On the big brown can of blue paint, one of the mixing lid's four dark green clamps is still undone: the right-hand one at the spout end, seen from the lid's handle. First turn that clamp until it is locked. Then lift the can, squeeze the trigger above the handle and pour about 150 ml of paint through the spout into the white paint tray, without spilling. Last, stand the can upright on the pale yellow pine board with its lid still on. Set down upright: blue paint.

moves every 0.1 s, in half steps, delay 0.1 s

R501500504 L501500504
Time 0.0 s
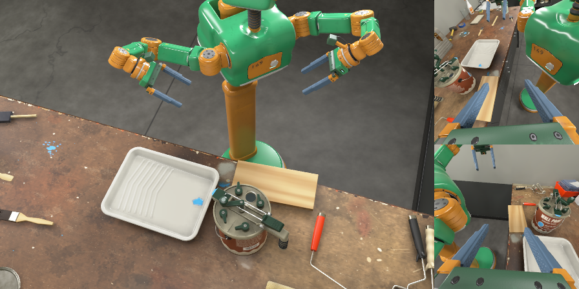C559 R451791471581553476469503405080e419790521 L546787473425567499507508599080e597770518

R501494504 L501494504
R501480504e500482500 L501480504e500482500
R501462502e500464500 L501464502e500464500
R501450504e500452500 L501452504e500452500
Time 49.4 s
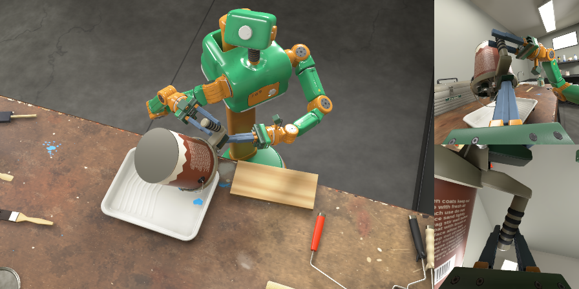C559 R474784431566481428565468569029e418839493 L481817441408470476474502597000e570849493

R509496510496498506500 L485474499
L489482499
hold
hold
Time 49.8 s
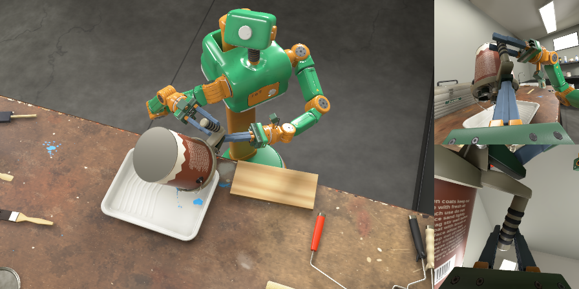C559 R474784431566480428566470569029e418839493 L479814439408469475473502596000e567847492

L497494505500500500500
hold
hold
hold
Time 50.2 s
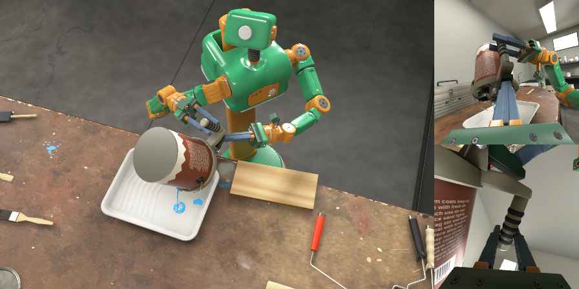C559 R474784431566480428566469569029e418839493 L479814440408469475473502596000e567847492

hold
hold
hold
hold
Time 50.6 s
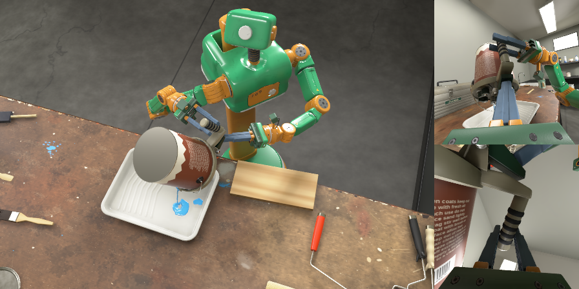C559 R474784431566480428566469569029e418839493 L479814439408469475473502596000e567847492

hold
hold
hold
hold
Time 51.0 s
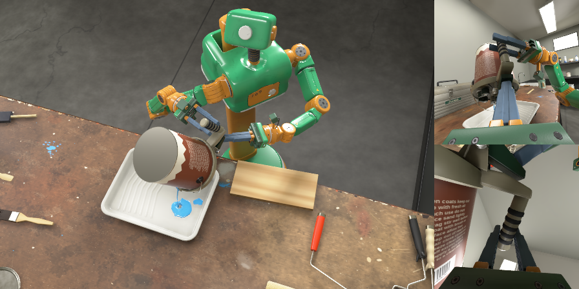C559 R474784431566480428566470569029e418839493 L479814439408469475473502596000e567847492

hold
hold
hold
hold
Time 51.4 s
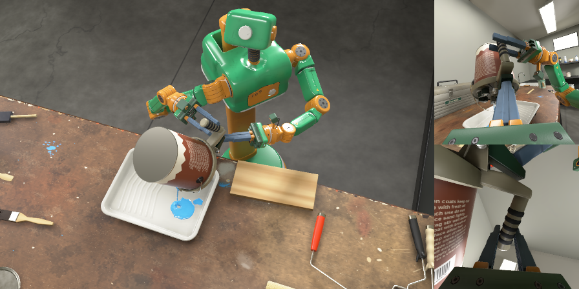C559 R474784431566480428566470569029e418839493 L479814439408469475473502596000e567847492

hold
hold
hold
hold
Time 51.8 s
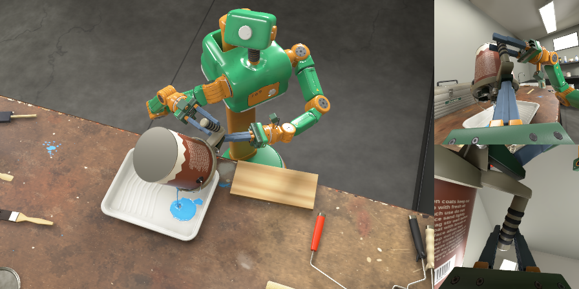C559 R474784431566480428566470569029e418839493 L479814439408469475473502596000e567847492

hold
hold
hold
hold
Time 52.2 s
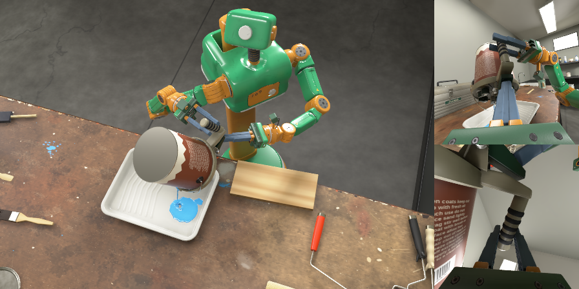C559 R474784431566480428566470569029e418839493 L479814440408469475473502596000e567847492

hold
hold
hold
hold
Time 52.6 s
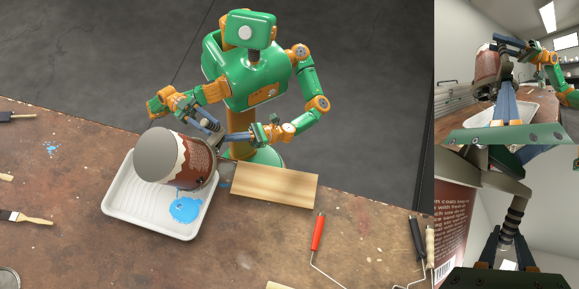C559 R474784431566480428566470569029e418839493 L479814440408469475473502596000e567847492

hold
hold
hold
hold
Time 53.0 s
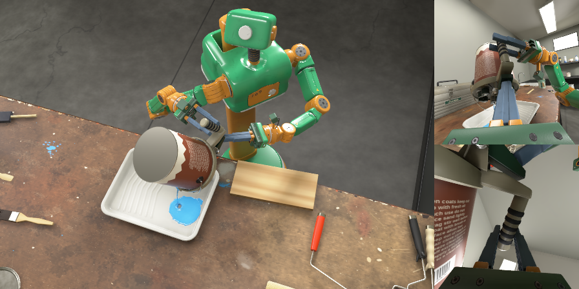C559 R474784431566480428566470569029e418839493 L479814440408469475473502596000e567847492

hold
hold
hold
hold
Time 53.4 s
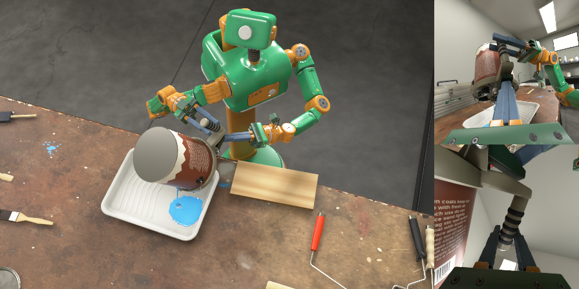C559 R474784431566480428566470569029e418839493 L479814440408469475473502596000e567847492

hold
hold
hold
hold
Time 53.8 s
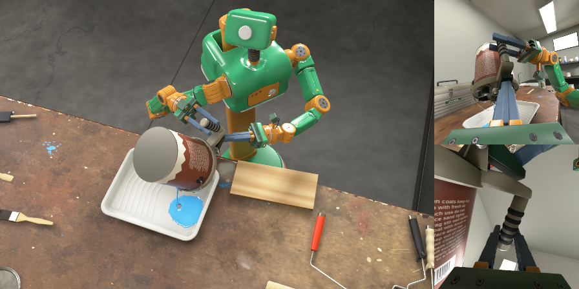C559 R474784431566480428566470569029e418839493 L479814440408469475473502596000e567847492

hold
hold
hold
hold
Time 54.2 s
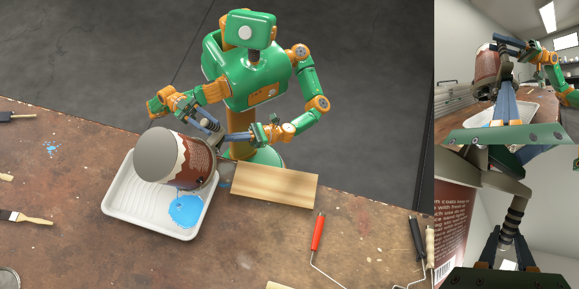C559 R474784431566480428566470569029e418839493 L479814440408469475473502596000e567847492

hold
hold
hold
hold
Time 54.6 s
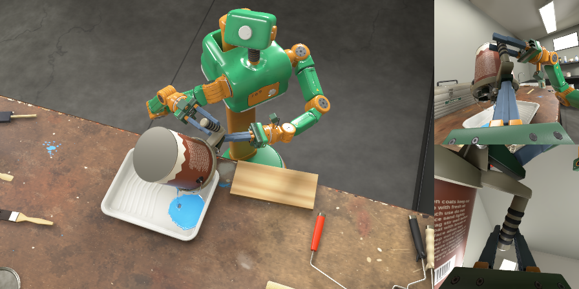C559 R474784431566480428566470569029e418839493 L479814440408469475473502596000e567847492

hold
hold
hold
hold
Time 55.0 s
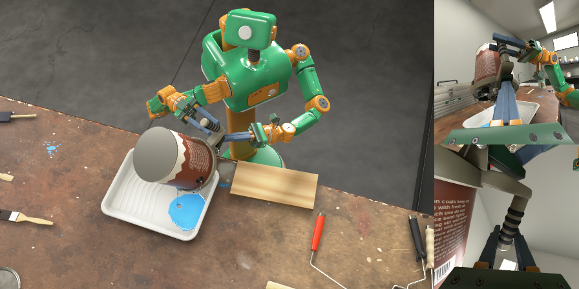C559 R474784431566480428566470569029e418839493 L479814440408469475473502596000e567847492

hold
hold
hold
hold
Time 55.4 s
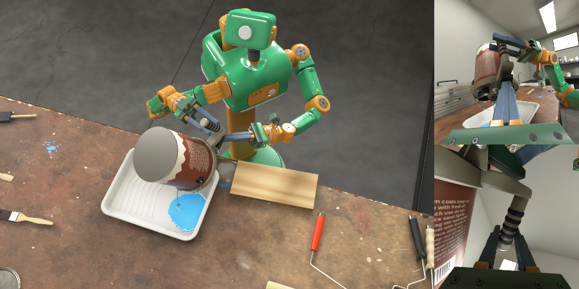C559 R474784431566480428566470569029e418839493 L479814440408469475473502596000e567847492

hold
hold
hold
hold
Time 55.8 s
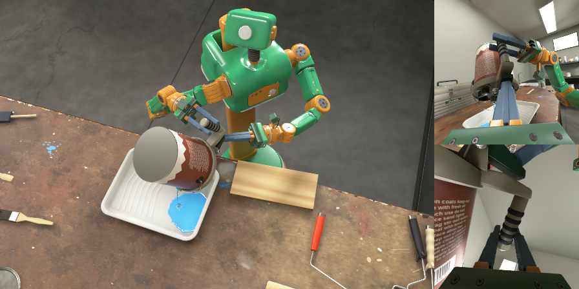C559 R474784431566480428566470569029e418839493 L479814440408469475473502596000e567847492

hold
hold
hold
hold
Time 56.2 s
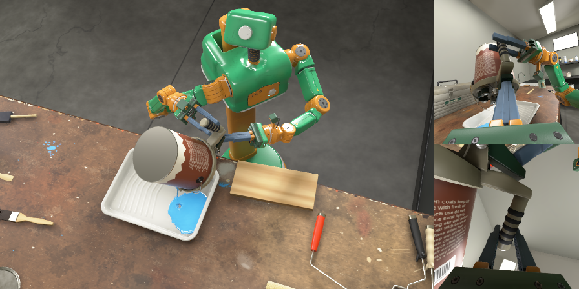C559 R474784431566480428566470569029e418839493 L479814440408469475473502596000e567847492

hold
hold
hold
hold
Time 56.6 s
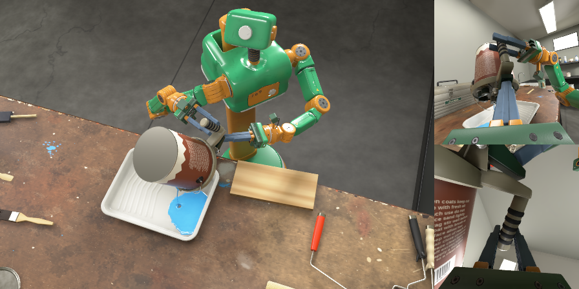C559 R474784431566480428566470569029e418839493 L479814440408469475473502596000e567847492

hold
hold
hold
hold
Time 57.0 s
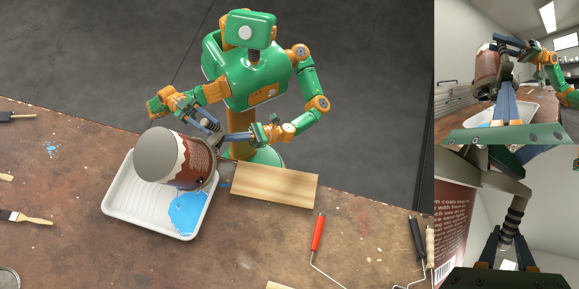C559 R474784431566480428566470569029e418839493 L479814440408469475473502596000e567847492

hold
hold
hold
hold
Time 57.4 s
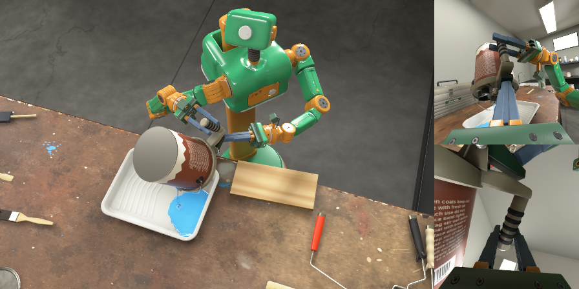C559 R474784431566480428566470569029e418839493 L479814440408469475473502596000e567847492

hold
hold
hold
hold
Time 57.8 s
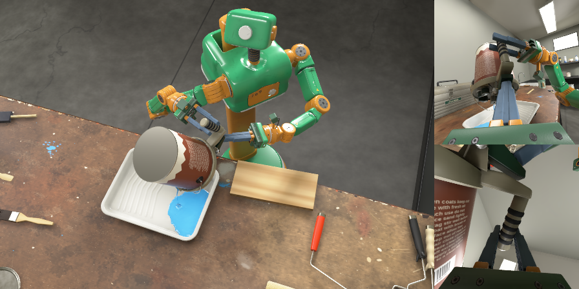C559 R474784431566480428566470569029e418839493 L479814440408469475473502596000e567847492

hold
hold
hold
hold
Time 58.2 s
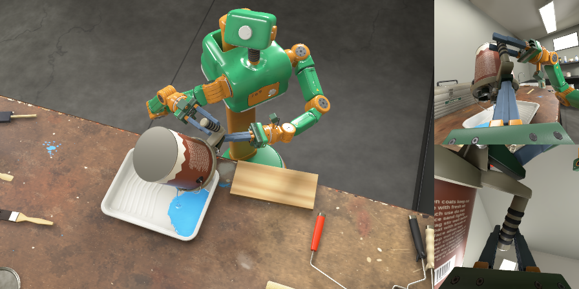C559 R474784431566480428566470569029e418839493 L479814440408469475473502596000e567847492

hold
hold
hold
hold
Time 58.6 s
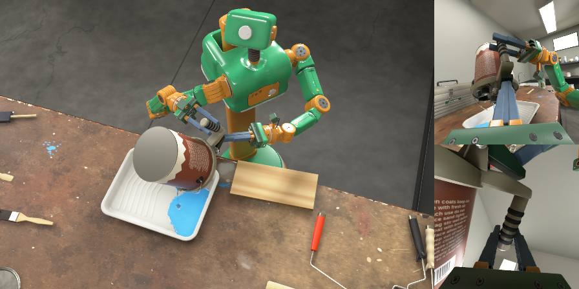C559 R474784431567480428566470569029e418839493 L479814440408469475473502596000e567847492

hold
hold
hold
hold
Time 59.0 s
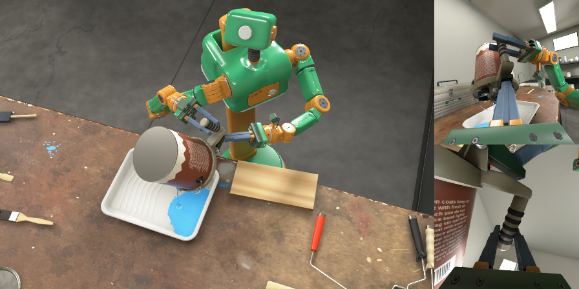C559 R474784431567480428566470569029e418839493 L479814440408469475473502596000e567847492

hold
hold
hold
hold
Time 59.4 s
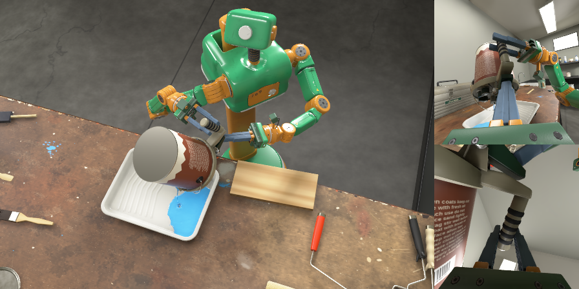C559 R474784431567480428566470569029e418839493 L479814440408469475473502596000e567847492

hold
hold
hold
hold
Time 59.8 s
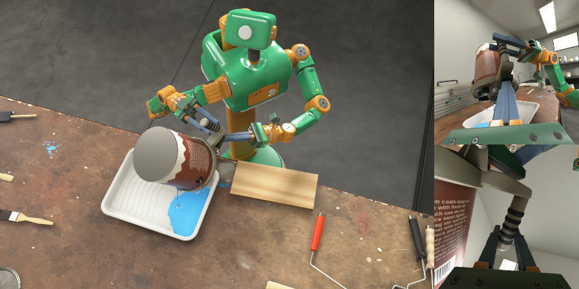C559 R474784431567480428566470569029e418839493 L479814440408469475473502596000e567847492

hold
hold
hold
hold
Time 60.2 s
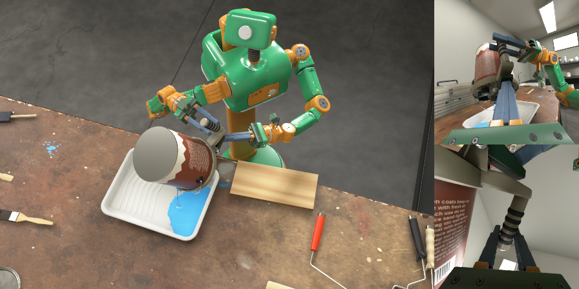C559 R474784431567480428566470569029e418839493 L479814440408469475473502596000e567847492

hold
hold
hold
hold
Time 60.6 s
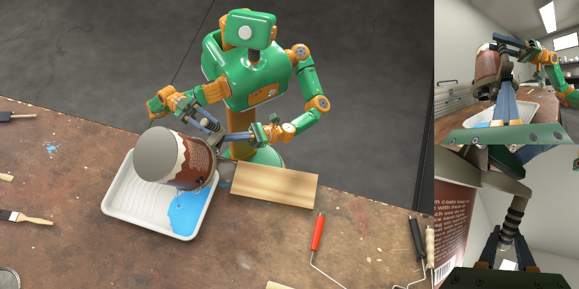C559 R474784431567480428566470569029e418839493 L479814440408469475473502596000e567847492

hold
hold
hold
hold
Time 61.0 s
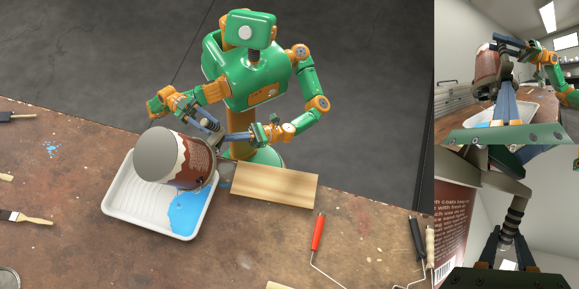C559 R474784431567480428566470569029e418839493 L479814440408469475473502596000e567847492

hold
hold
hold
hold
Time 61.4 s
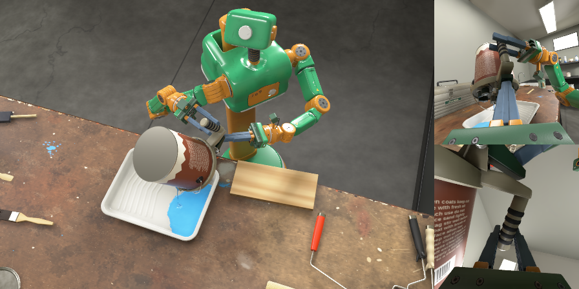C559 R474784431567480428566470569029e418839493 L479814440408469475473502596000e567847492

hold
hold
hold
hold
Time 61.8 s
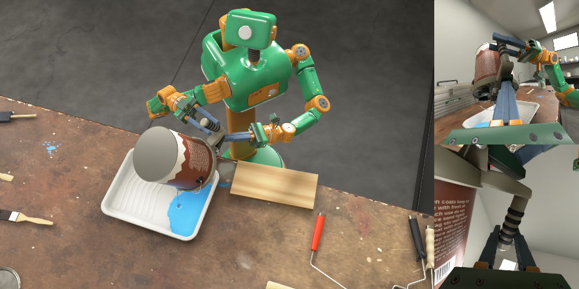C559 R474784431567480428566470569029e418839493 L479814440408469475473502596000e567847492

hold
hold
L504504507
L510514511
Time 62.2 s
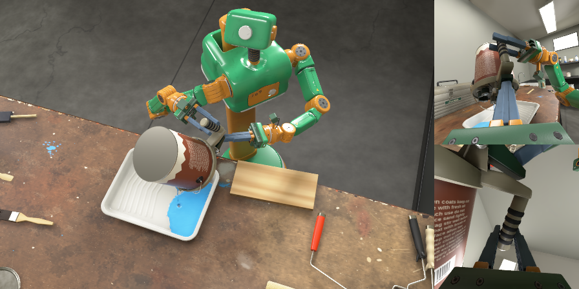C559 R474784431567480428566470569029e418839493 L479814440408469475473502596000e567847492

L515520514
L518520515
L515518514
R506498506 L513514513
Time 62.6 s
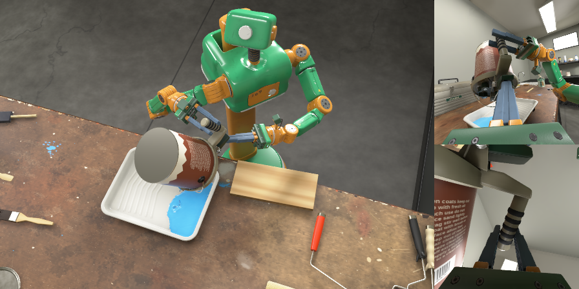C559 R475784431567480428565467569028e418839493 L482818441408469475473501596000e570850494

L507510510
hold
hold
hold
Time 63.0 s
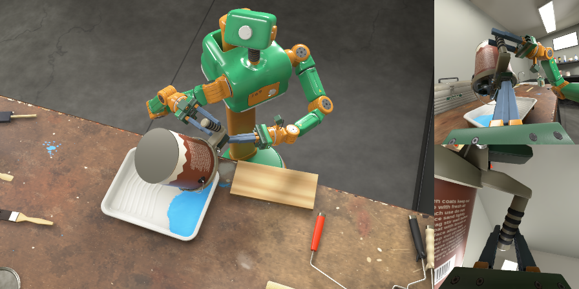C559 R475784431567481428565467569028e418839493 L483820442408469475473501596000e571852495

hold
hold
hold
hold
